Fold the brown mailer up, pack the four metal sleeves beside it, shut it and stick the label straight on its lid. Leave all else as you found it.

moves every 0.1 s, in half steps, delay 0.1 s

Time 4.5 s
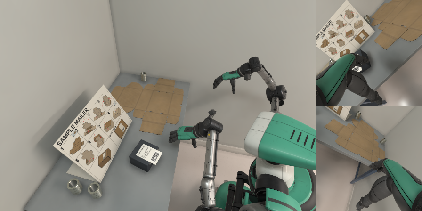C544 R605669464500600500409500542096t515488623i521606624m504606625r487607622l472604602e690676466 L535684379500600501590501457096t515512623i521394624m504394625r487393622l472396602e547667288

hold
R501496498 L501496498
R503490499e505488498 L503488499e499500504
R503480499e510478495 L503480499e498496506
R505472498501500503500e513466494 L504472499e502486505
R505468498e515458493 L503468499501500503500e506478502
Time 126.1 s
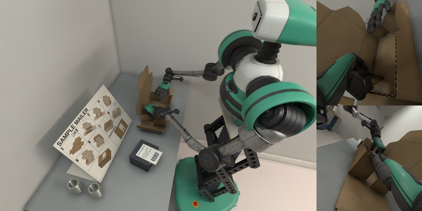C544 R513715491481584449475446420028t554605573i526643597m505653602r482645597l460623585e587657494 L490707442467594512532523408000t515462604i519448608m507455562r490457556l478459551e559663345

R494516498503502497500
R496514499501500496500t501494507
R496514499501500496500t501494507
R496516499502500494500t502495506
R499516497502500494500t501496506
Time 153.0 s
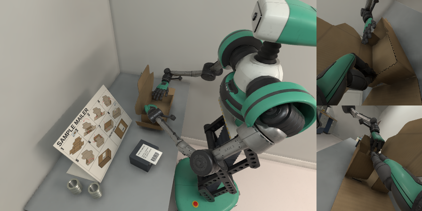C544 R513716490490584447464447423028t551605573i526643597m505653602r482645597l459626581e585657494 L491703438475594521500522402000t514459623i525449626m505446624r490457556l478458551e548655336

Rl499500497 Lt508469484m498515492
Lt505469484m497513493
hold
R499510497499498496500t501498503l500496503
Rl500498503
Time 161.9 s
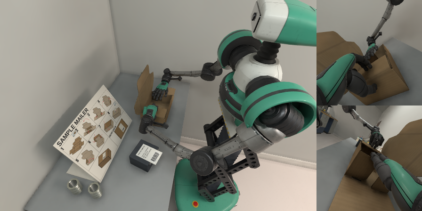C544 R513716490489584447465447422028t549606574i526643597m505653602r482645597l460622586e584657494 L497698436508588547486548413045t515481624i524422625m506421625r490459562l479461556e548655338

L501516504469504504500i500502500
L499516504471502505500t500497500i500502500m500504500
Rl499498503 L497514501471502505500
L497512501471502505500t500498500i500501500
L497508501482502504500
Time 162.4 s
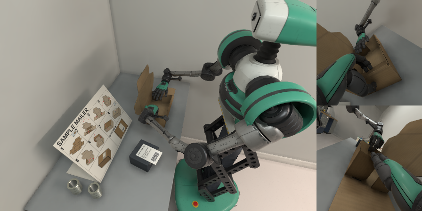C544 R513716490490584447465447423028t549606574i526643597m505653602r482645597l460623585e584657494 L498702436505598522482522404036t515476623i524425625m506426624r490459562l479461556e542650341

L497504501493500502500r500500501
Rl500497504
Rl500496505 Lt500497500i500503500m500504500
Rt502499500
R497502501500500500500l500494506 Lt500497500m500505500
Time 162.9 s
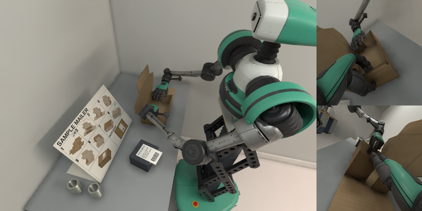C544 R512716490489584447466447422028t550605575i526643597m505653602r482645597l460625583e585657494 L498703436503599513481514403034t515475623i524426625m506426625r490459563l479461556e540648342

Rl500494507 Lt500497500i500502500m500505499
Rt500500501l500495505 Li500502500
Rt500500501l501497502 Lt500494499i500503500m500504499
Rt499500500l501498502 Lt500493499i500503500m500505500r500500499
L499500502t500492498i500504499m500505499l500499500
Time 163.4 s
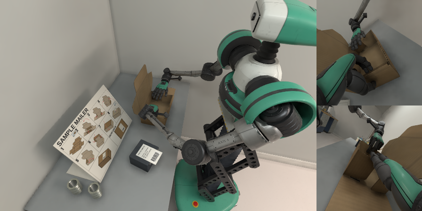C544 R512715490488584448467447422028t552605575i526643597m505653602r482645597l460619590e585657494 L497703436503599513481514403029t515473624i524430625m506430625r490459563l479461556e540648342

Rl500500499 Lt501491498i500504499m500506499r500500498l500499499
Rl500500499 Lt501489497i499504499m500506498r500499498l500499498
Rt501500500l500501498 Lt501489497m499506498r500500497
Rl499503497 Lt500491498m499505499r500500497l500499498
Lt500494499i500500501m500503500r500499497l500499498
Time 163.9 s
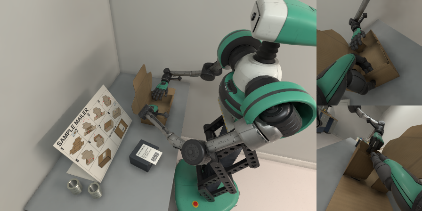C544 R512716490488584447466447422028t551605574i526643597m505653602r482645597l460620587e585657494 L497703435503599513481513403021t516470623i523434624m506434624r490459560l479460554e540648342

Rt499500501l500502499 Lt500496499m500501500l500499498
L501498503t500498500i501499501
Lt500499500i501499500m500499500
R502504501l500499501 Lt500499500i500498500r500500501l500501501
Lt500499500i500498500r500501502l501501502
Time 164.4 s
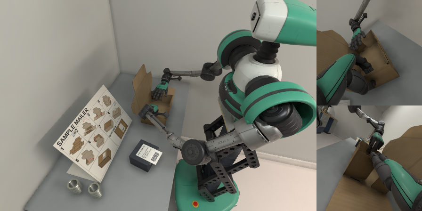C544 R512715490488584447466447422028t551605574i526643597m505653602r482645597l460624584e585657494 L497703436503599513481514403024t515472624i524433625m506433625r490458557l478458552e540648342

Lt501500500r500501503l501501503
Rl500498502 Lr500501503l501501503
Rl501498502 Lr500500503
Li500499500l500501502
L501500498t500499500r500500502
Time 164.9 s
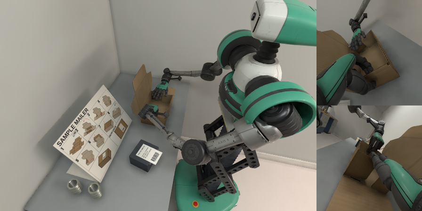C544 R512715490488584447466447422028t551605574i526643597m505653602r482645597l460622585e585657494 L497703436503599513481514403027t515474624i524431625m506432625r491459562l479460556e540648342

Rl500499502
Ll500500501
Rl500499501 Lr499500501
Rl500499501 Lm500501500
L500502500t500498500i500501500m500503500l500500501
L500506500493500502500t501491497i500505499m500506498r500500499l500500499
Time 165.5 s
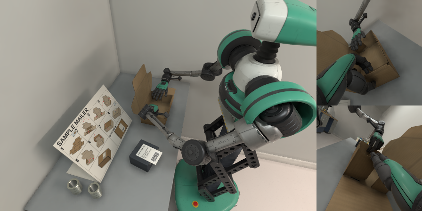C544 R512715491488584447466447422028t551605574i526643597m505653602r482645597l460622586e585657494 L498703436503599513481514403027t515473624i524431625m506432625r490459564l479461558e540648342

L501508498489500502500t501483495i499508498m500509497r500500497l501499498
L499506496489500502500t502481494i499509498m500510496
L499502496491500501500t502481494i499508498m499511496r500500497l501499498
L499502496491500501500t502478492i499511497m499514495r500500497l500500498
L499502496t503477490i498512496m499516493l500500498
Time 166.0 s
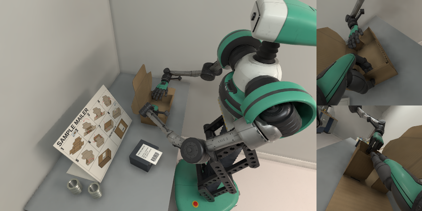C544 R512715491488584447466447422028t551605574i526643597m505653602r482645597l460623585e585657494 L497704435501600505481505402017t515466623i523435625m506434625r490459561l479460555e539647343

Lt503477490i498513496r500499497l500500498
L499500496t503474489i498515495m499519492l500499498
Rl500500501 Lt503474489i499516495m499520492
Lt503473488i498517495r500499499
L498500499t504471487i498517494m499521491
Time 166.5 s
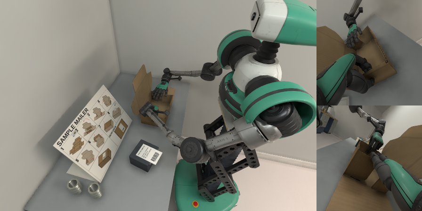C544 R512715491488584447466447422028t551605574i526643597m505653602r482645597l460623585e585657494 L498704434501600504481504402014t515464622i523437624m506435625r490458557l478459552e539647343

Lt504470486m499521490
Rl500498502 Lt504469485i498517493
Rl500497502 Lt505468484i498517493m501521489
hold
Rt500500499l500499500 Lt506467483i498518493m501522488l500500499
